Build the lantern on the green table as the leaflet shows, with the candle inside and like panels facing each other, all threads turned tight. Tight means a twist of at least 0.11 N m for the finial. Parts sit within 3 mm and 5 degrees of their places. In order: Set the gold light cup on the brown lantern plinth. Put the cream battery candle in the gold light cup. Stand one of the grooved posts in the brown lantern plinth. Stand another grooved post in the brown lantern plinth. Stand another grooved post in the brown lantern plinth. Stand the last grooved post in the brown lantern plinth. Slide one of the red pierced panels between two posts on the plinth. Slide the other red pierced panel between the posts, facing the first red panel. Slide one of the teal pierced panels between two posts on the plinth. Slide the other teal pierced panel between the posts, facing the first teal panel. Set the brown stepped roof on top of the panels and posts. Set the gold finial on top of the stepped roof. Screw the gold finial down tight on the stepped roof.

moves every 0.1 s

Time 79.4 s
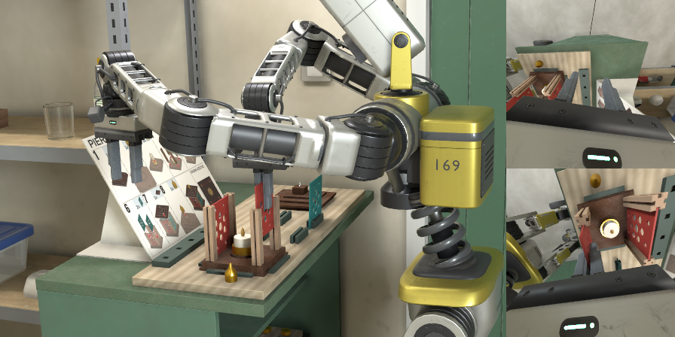C513 R503616648501600500407501538003e528538712 L436595640500600500420500560045e473559580

R500529500
R500523500
R500516500
R501510500
R500506500
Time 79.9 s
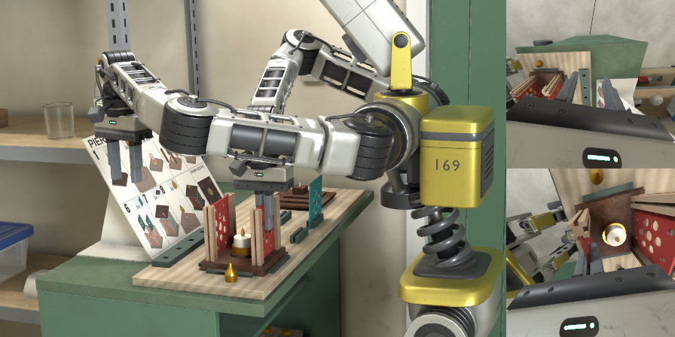C513 R503625648500600500407501537003e525543711 L436595640500600500420500560045e473559580

R500503500
hold
hold
R500501500500500500516
hold
hold
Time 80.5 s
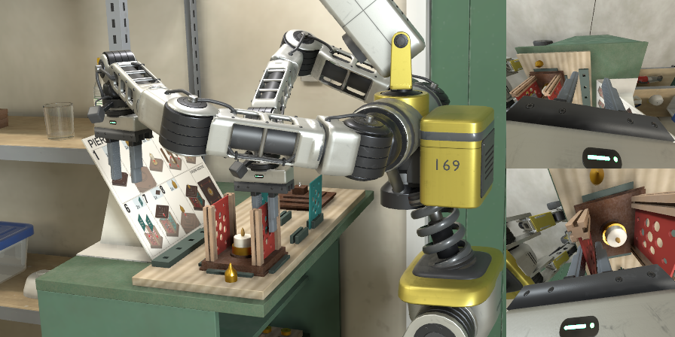C513 R503626648500600500407500537019e525544711 L436595640500600500420500560045e473559580

hold
R500495500
R500488500
R499476500
R499461500
